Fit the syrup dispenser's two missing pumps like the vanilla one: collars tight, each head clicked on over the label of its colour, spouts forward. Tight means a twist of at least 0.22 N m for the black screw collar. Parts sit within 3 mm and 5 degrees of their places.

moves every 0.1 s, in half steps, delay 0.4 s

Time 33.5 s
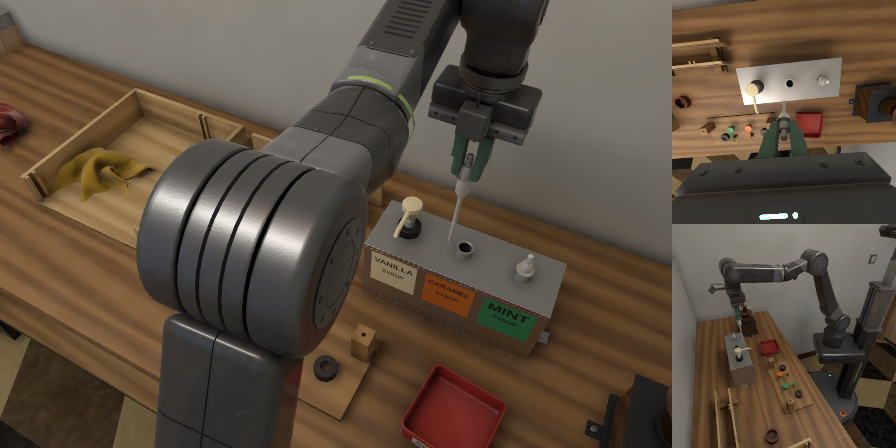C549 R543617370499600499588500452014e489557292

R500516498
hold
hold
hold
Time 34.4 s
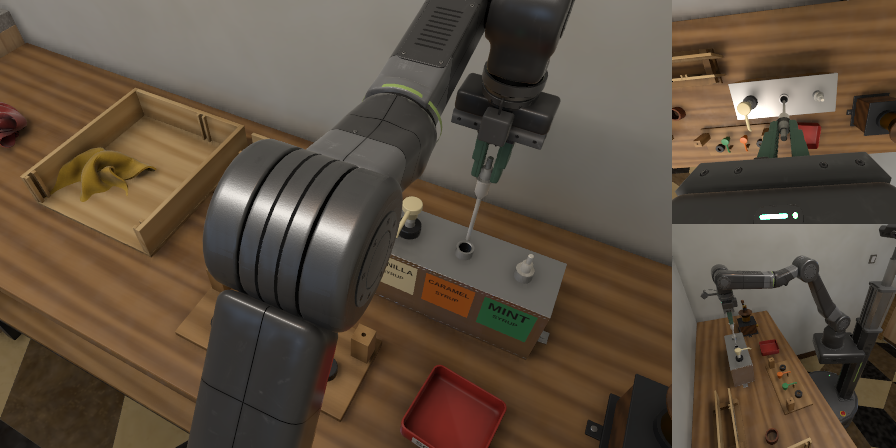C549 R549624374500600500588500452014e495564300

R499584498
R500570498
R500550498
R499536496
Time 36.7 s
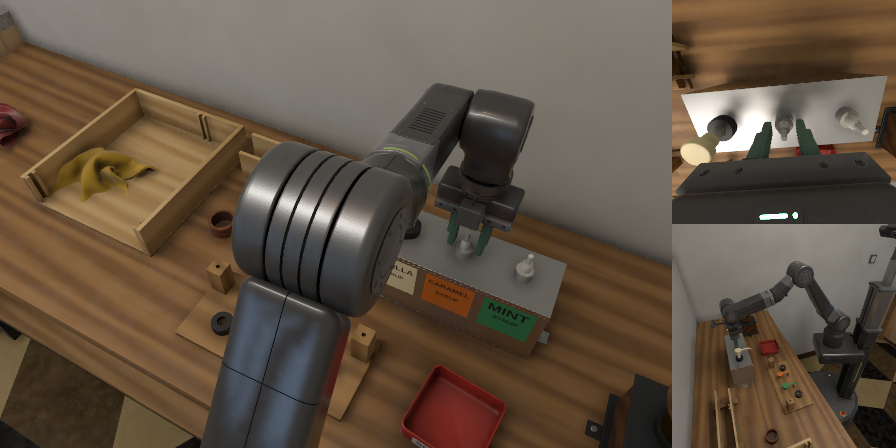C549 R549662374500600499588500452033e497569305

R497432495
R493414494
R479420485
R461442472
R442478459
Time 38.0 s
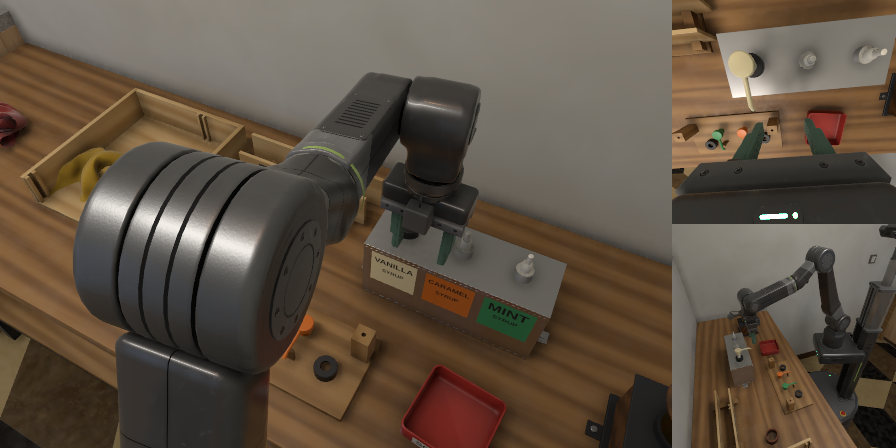C549 R526649359500600499588500453057e483554288

R429552452502500500500
R438564458
R447574465
R461582474
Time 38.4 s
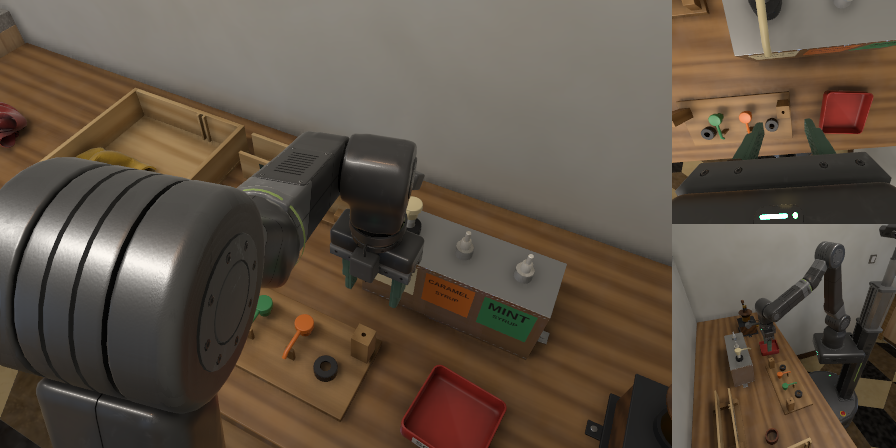C549 R510659349500600499588500453057e476549281

R474584481
R486570489
R495550495
R499530498
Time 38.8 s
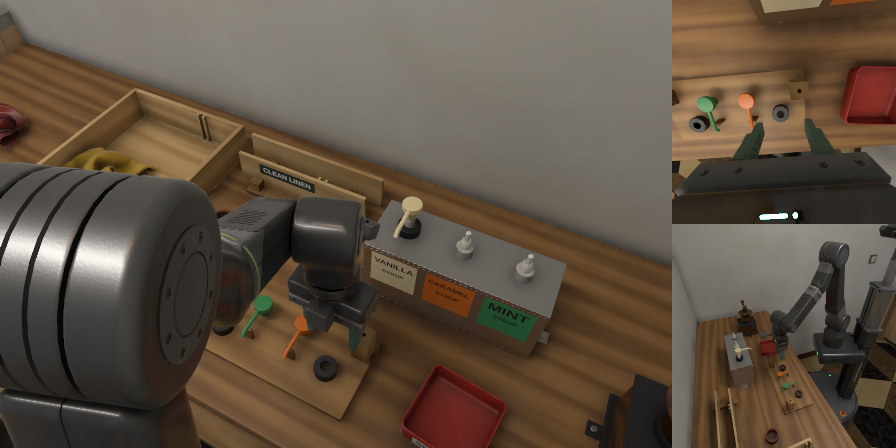C549 R496675341500600500588500452057e472549281

R500516498
R500506498
hold
hold
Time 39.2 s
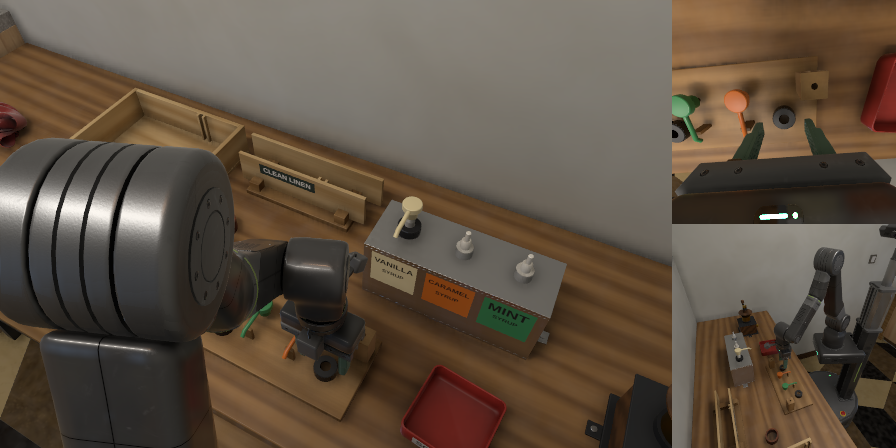C549 R494689339500600500588500453057e471553290

hold
hold
hold
R502498499
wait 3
R499512498
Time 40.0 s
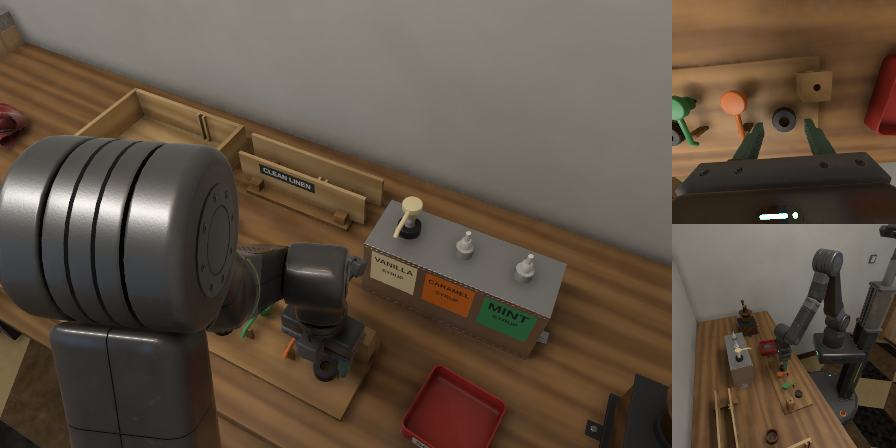C549 R494690339500600500588500453057e472554292

R499524498
R500528498
R500526498
R500520498
R500512498
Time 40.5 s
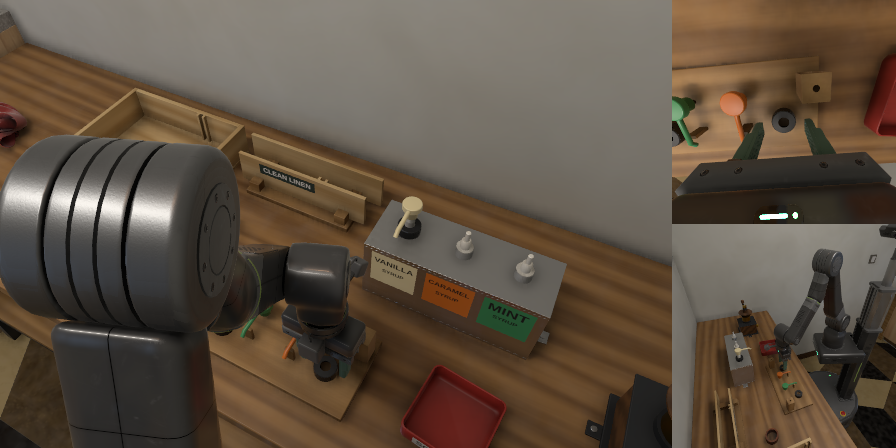C549 R494691339500600500588500453057e472555293

hold
hold
R500498498500500500477
hold
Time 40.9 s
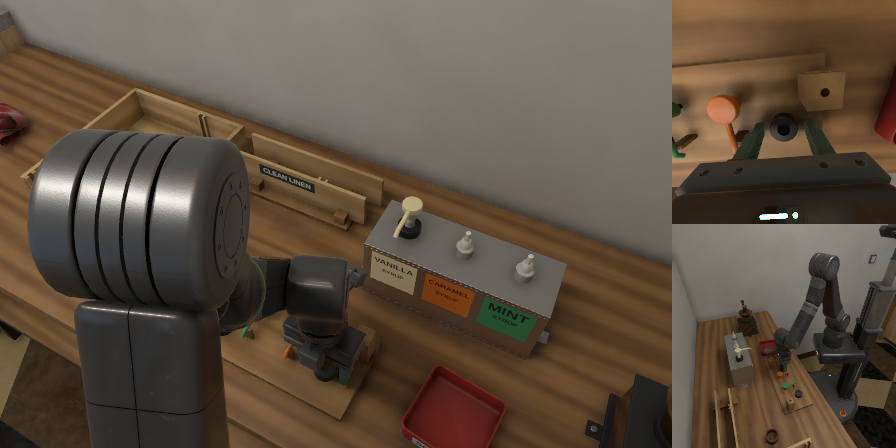C549 R494697339500600500588500453057e472558298

hold
hold
R499498498500500500495
hold
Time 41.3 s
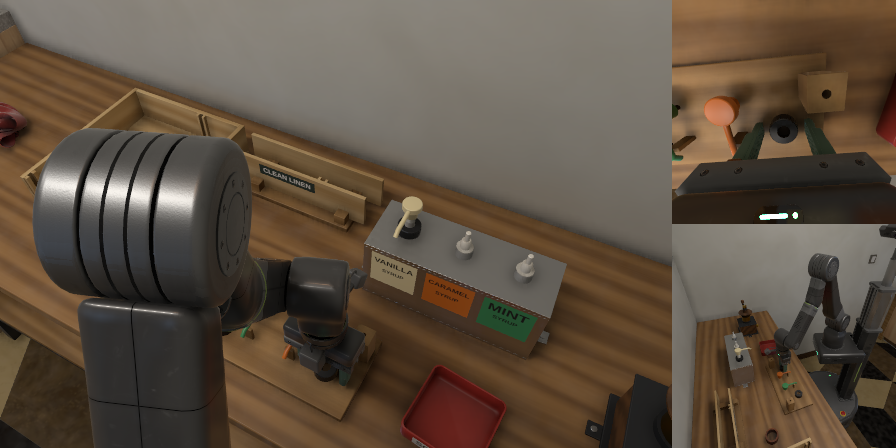C549 R494697339500600500588500453053e473558299

hold
hold
R502480499500490500500
R502456499500478500500
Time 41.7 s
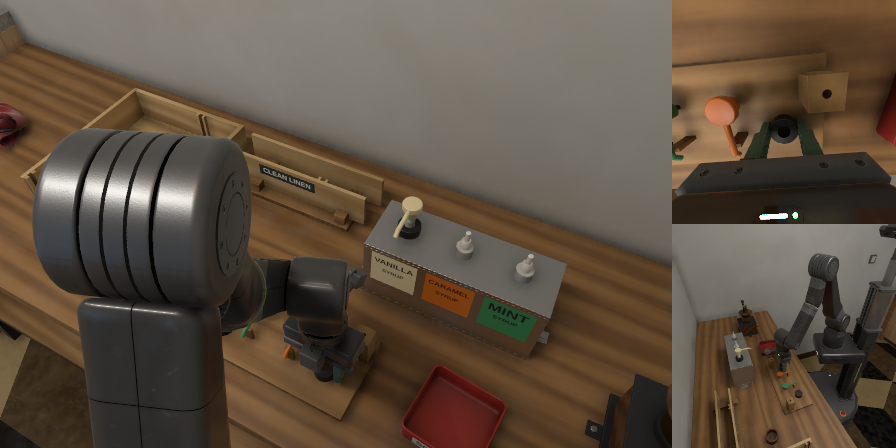C549 R494697339500600500588500453037e473558299

R510428500500460500500
R520410503500444500500
R533406508500438500500
R548412514500436500500
R563422519500434500500
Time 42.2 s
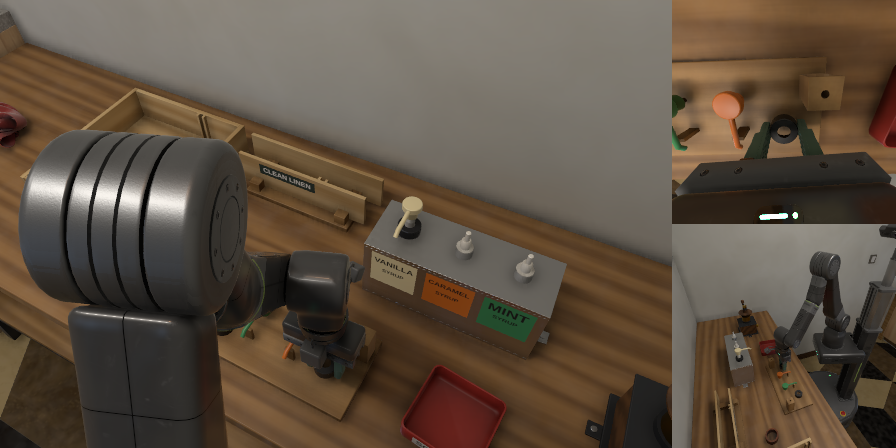C549 R494693339500600500592500460037e472556295

R575434522500434500500
R584446526500434498500
R590456528500432498500
R590460528500432500500
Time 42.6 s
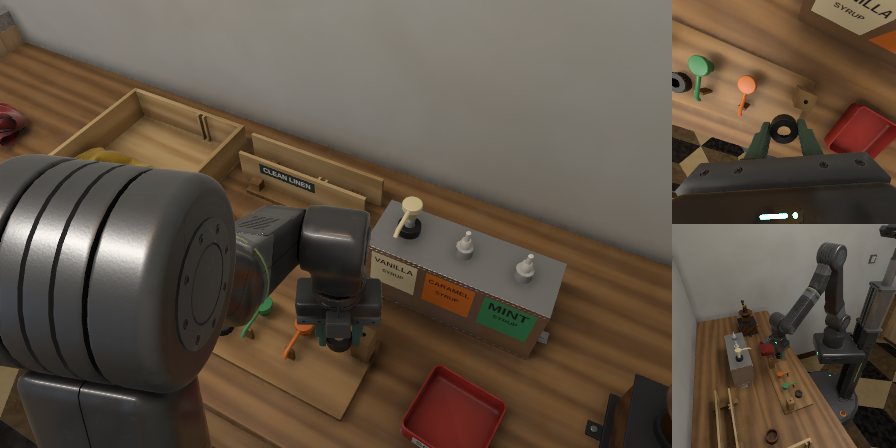C549 R501673341500600500600500504037e473549282

R590460528500434500500
R592460528500434498500
R592460528500434498500
R591460526502434499500
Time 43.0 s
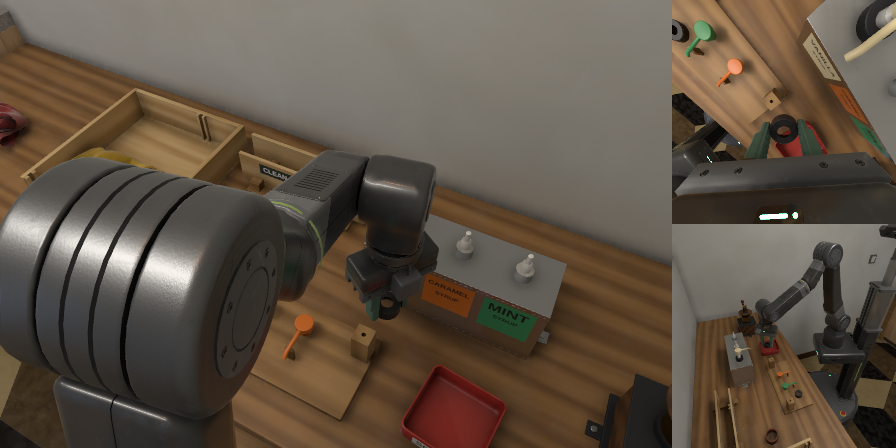C549 R519661347500600500585500552037e480550282

R591462526502432500500
R590460528500432500500
R588462527500434498500
R581476523500440498500
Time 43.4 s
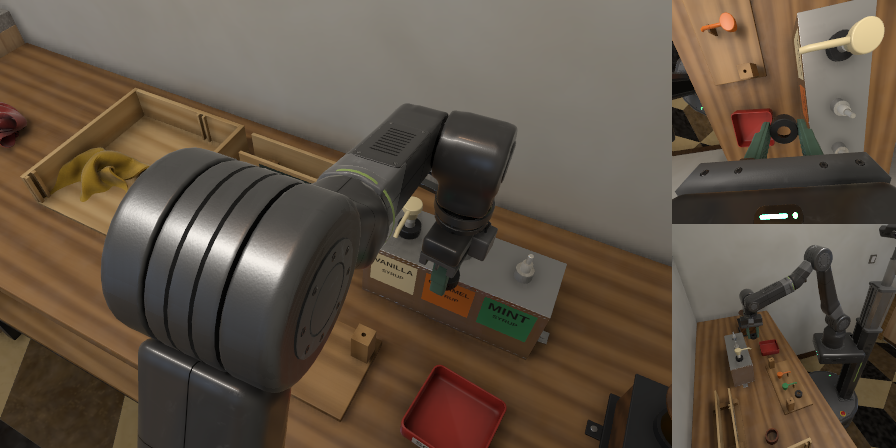C549 R539652353500600499550501587037e489554287

R569492521500448498500
R544516513500460498500
R519534505500470500500
R506530501502482500500
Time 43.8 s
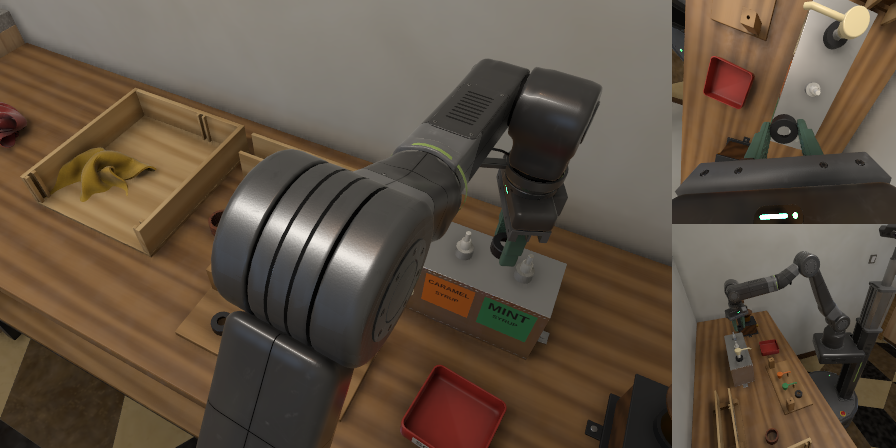C549 R560644360500600500501500600037e499561293

R500518500
R499506498
hold
hold
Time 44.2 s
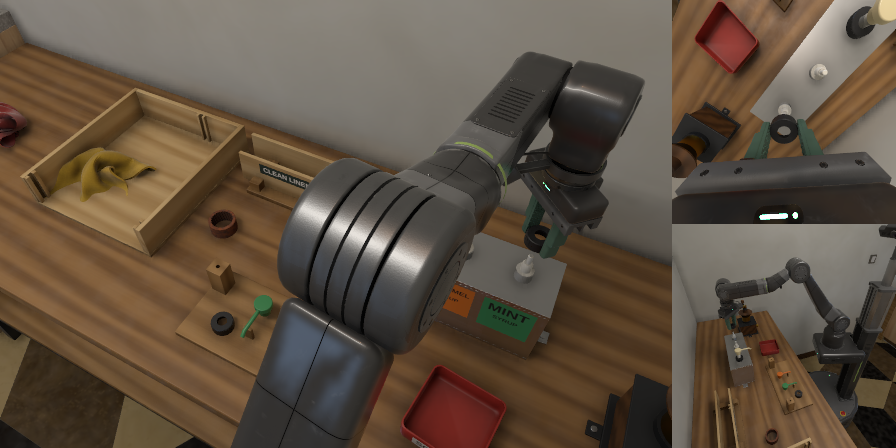C549 R570647363500600499469501595037e506568299

R499516498
R497534497
R497546497
R499546498
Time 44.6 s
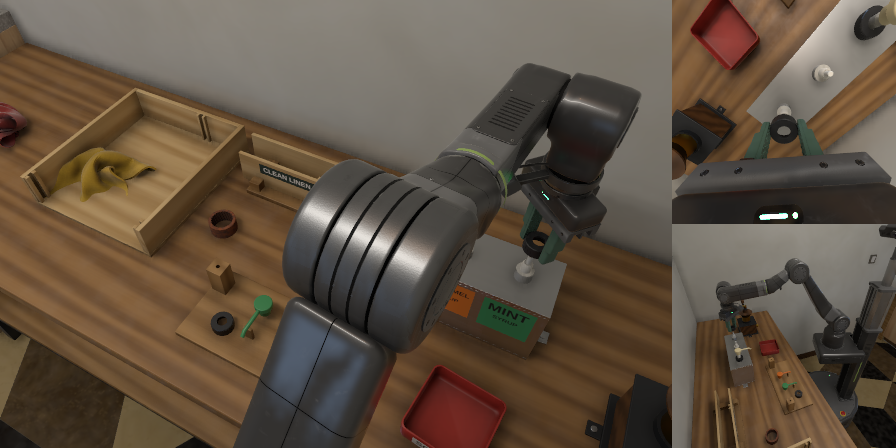C549 R570649363500600500467500594037e507568299

R499538498
R499524498
R499516498
R500514498500508500500
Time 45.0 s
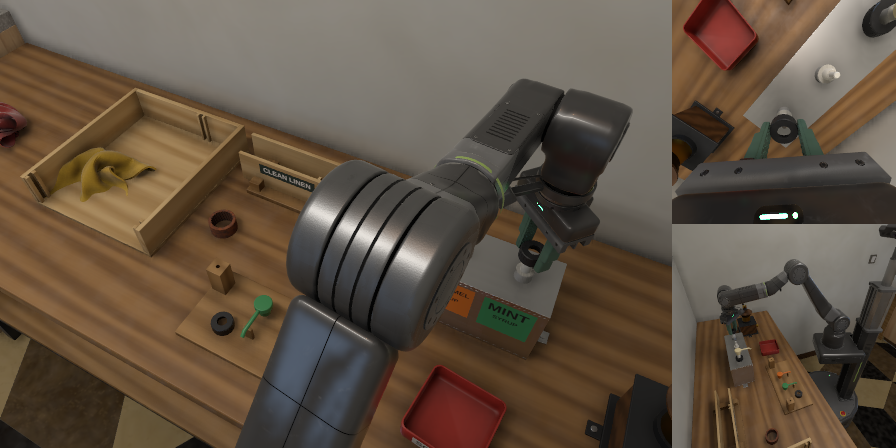C549 R570656363500600500467500594037e507569300

R500508498500546500500
R499504498498588501500
R499502498500608500500
R499502498500610500500
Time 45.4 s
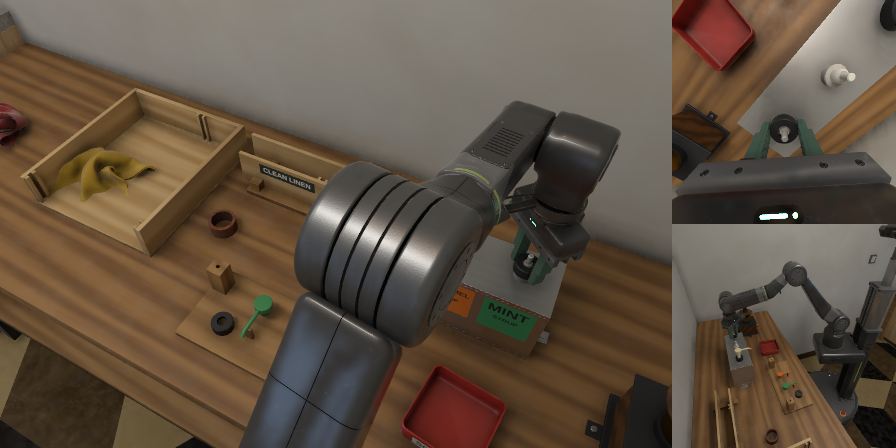C549 R570663363500600500467500594037e508571301

R499502496500610500500
R499500496500610500500
R499500496500610502500
R499502496500612502500
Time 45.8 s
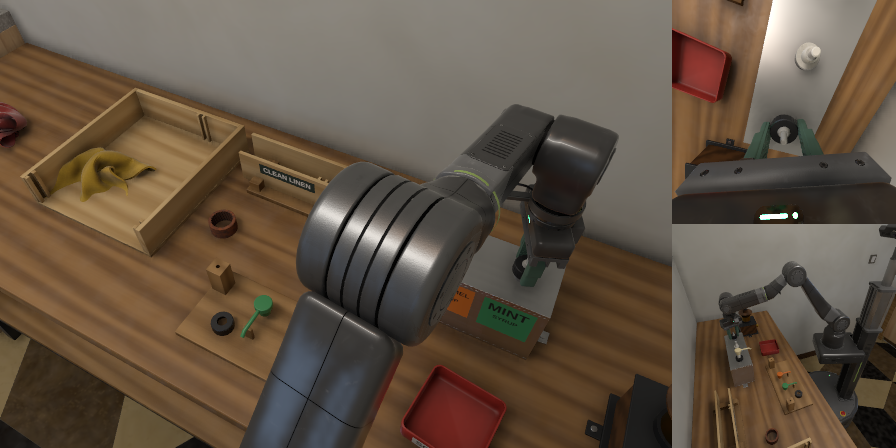C549 R570664363500600500521500598037e508571302

R499502496500612500500
R499500496500610502500
R499500496500610502500
R499500496500610500500
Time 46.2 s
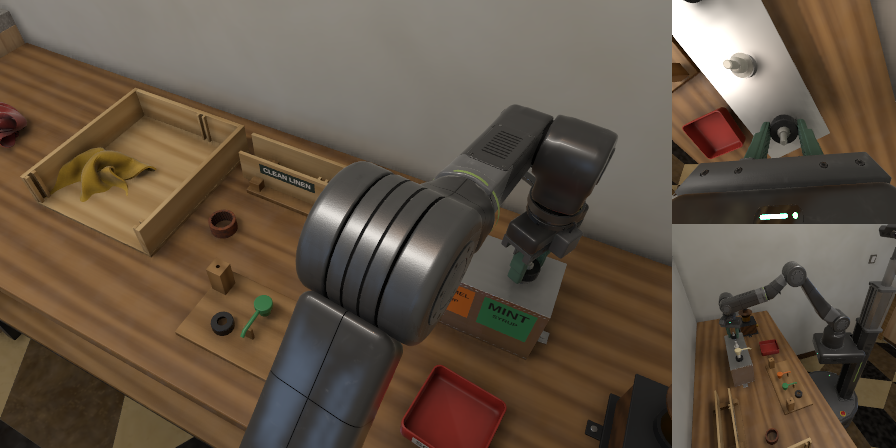C549 R570664363500600500587500550037e508571302

R499500496500610500500
R499500496500612502500
R499500496500612502500
R499500496500610500500
